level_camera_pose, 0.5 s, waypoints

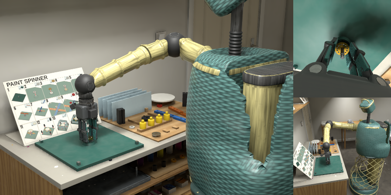R -257 679 1658, 1 100 0, 71 0 70, 36. Base. Camera 731, 0 29 96, 100 1 0
R436670664501600500571500570036 B500500500

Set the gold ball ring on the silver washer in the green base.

R436671665500600500571500570060
